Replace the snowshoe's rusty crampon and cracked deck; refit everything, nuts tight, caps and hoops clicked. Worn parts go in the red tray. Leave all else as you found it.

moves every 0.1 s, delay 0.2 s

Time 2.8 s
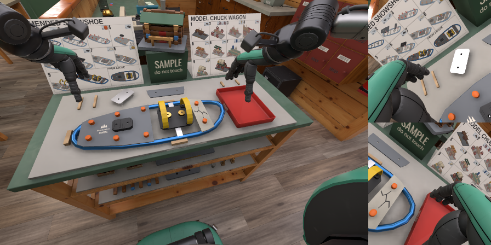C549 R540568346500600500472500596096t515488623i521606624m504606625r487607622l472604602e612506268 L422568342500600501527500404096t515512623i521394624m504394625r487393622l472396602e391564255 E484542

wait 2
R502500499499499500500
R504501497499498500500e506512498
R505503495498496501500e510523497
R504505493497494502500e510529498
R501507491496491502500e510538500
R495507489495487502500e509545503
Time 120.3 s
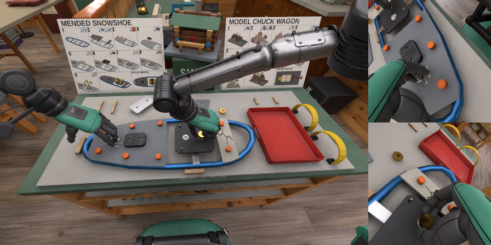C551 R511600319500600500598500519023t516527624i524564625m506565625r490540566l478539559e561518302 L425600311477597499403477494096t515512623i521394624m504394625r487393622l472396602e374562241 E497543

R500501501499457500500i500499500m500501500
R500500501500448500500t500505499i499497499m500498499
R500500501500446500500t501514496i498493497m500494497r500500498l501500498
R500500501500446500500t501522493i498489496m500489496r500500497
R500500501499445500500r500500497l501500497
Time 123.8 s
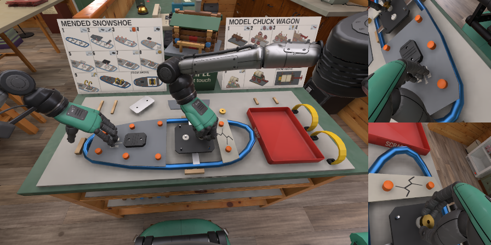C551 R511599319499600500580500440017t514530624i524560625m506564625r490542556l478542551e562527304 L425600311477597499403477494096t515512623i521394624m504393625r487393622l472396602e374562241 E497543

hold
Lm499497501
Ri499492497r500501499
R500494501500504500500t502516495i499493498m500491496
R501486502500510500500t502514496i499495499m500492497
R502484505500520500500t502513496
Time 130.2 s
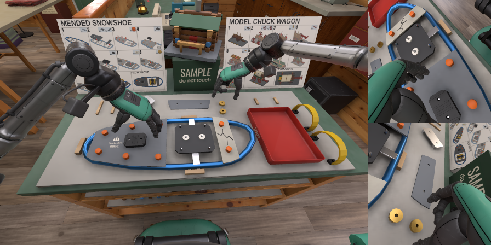C551 R538598365500600500402500519063t515494625i519601626m505545588r490540566l479539560e595530290 L461589313474596498404474494096t515512623i521394624m504394626r487393622l472396602e394571267 E497543

Rm501499494
hold
R499497490500499500500t500505501i499495501 L500506500
R498494474500498500500t500511501i499489501 L500518499501500501500
R497490457500497500500t500513501i500488501 L500526499
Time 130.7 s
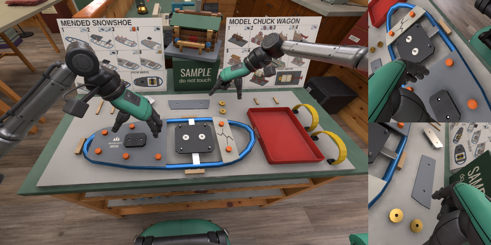C551 R538598364500600500402500518070t515489623i515604624m506544575r490540566l479539560e596530289 L461590313474596498404474494096t515512623i521394624m504394626r487393622l472396602e394572266 E497543

R495487444499497500500t500511499i500491499e531486468 L500525499
R494486438499497500500t500510493i500490490 L500521499
R493487436499497500500t500512485i500488483 L500517499
R493489436499496500500t501511484i501490484 L499514499
R493491436499496500500t501509489i501491491 L498513499
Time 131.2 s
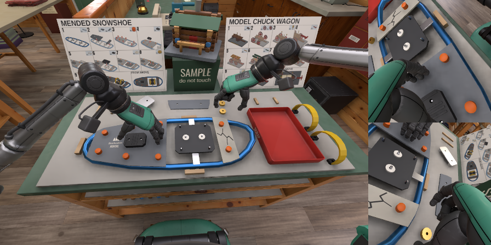C551 R535592337500600501401500514038t515509618i515582616m506544575r490540566l479539560e610526273 L462600314475597500403475494096t515512623i521394624m505396625r487393622l472396602e393575263 E497543

R494498441499496500500t501512495i501490498e519506466 Lm499495501
R494508448498495500500t500502499i500499499m500500499e514507472 Lm499494501
R496516463498496500500t500504499i500497499m500500497r500500498l500500498 Lm499493501
R498519483i500497500m499500500r500500501l501500500
R499516497499499500500m500500501r500500501 Lm499492502
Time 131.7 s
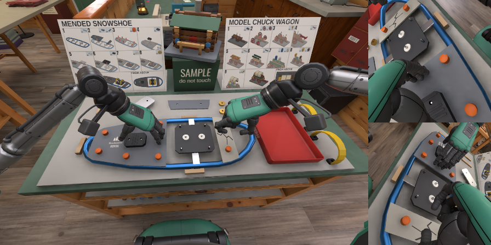C551 R532593309500600501400500506023t516521607i517573607m506544574r490540565l479539559e619529258 L462601314477597501403477494096t515512623i521394624m504397624r487393622l472396602e392575262 E497543

Rt500502500l500500501
R500502501t500501500 Lm499491502
Rt501503500i501496499m500500498r500500498l500500498 Lm499489501
R500500501t501500500i500499500m499500500r499500500l501500500
Rt500502499i500498499m500500499r500500499 Lm499488500
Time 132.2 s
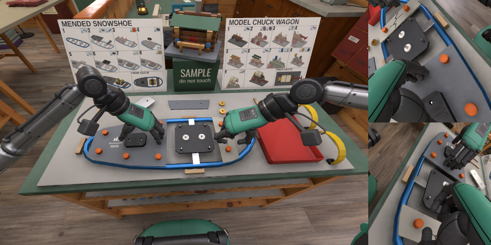C551 R532597307500600500400500506016t516524606i517568608m506544574r490540566l479539559e619530258 L462600314477597501403478494096t515512623i521394624m504397625r487393622l472396602e392575262 E497543

Rt500501500i500502500m500500501r500500501l500500501 Lm499487500
R500501504
Rt500499501 Lm499486500
Lm499486499
Lm498485499
hold
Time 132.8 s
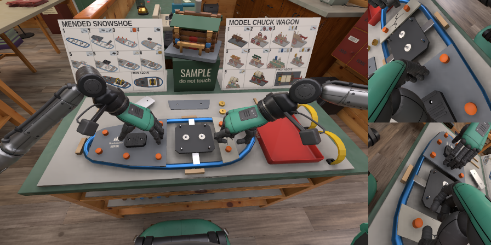C551 R532597308500600500400500506016t517525607i517569607m506544574r490540566l479539560e619530258 L462600314478597501403478494096t515512623i521394624m504396626r487393622l472396602e392575262 E497543

R500501501 Lm498484498
R500509501
R501518501 Lm498483498
R501522501
R501520502 Lm498482497
R501518502
R501516502
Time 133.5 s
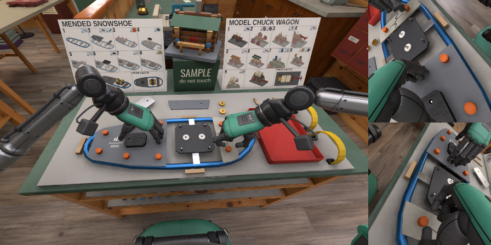C551 R532604308500600500400500506016t517525607i517569607m506544574r490540566l479539560e618532260 L462600314478597501403478494096t515512623i521394624m504396626r487393622l472396602e392575262 E497543

R500511501 Lm498481496
hold
Ri499500501 Lm498481496
Lm498481496
Rt501503500i500499501
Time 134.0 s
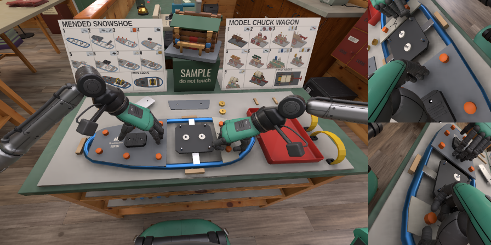C551 R532608308500600500400500506016t517525606i517568607m506544574r490540566l479539560e618533261 L462600314477597501403478493096t515512623i521394624m504395625r487393622l472396602e392575262 E497543

Rt501505500i500496501 Lm498480496
hold
Ri500496501
Ri500496501
Rt500502500 Lm497480496
Rt500501501i500496501
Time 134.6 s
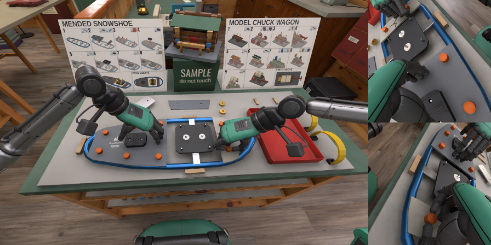C551 R532608308500600500400500506009t518530606i518564607m506544574r490540566l479539560e618533261 L462600314478597501403478493096t515512623i521394624m504395625r487393622l472396602e392575262 E497543

Rt500497500i501496501
Ri500496501
Rt500502499i500499500
Rt501510497i501494497m500500498r500500498l500500498
Rt501515494i502489494m500500497r500500497l501500497
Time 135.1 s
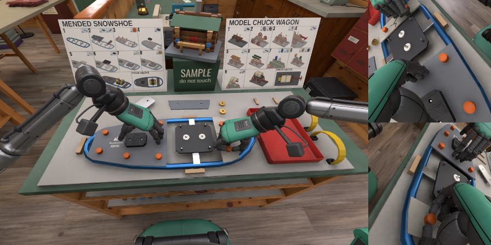C551 R532608308500600500400500506008t517529606i518560607m506544574r490540566l479539560e618533261 L462600314478597501403478494096t515512623i521394624m504394625r487393622l472396602e392575262 E497543

Rt501515494i502488494m500500497r500500497
R502500502i503487493m500500497r500500497l501501497
R502496502t502515493m500500497r500500497
R501493501i502486492m500500497r500500497l500500498
R501489500500500500500m500500497r500500497l500500498
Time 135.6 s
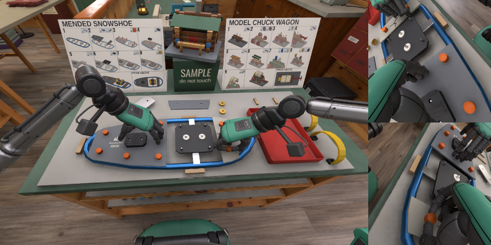C551 R532608308500600500400500506004t518533606i523561608m506544570r490540562l479540555e618533261 L462600314478597501403478494096t515512623i521394624m504395625r487393622l472396602e392575262 E497543

R501488501t502514492i499484490m500500497l500500498 Lm497479495
R500489502i503484491m500500497r500501497l500501498
R500490502
R501492502m500501497l500501498
R501495502t502515492r499501499
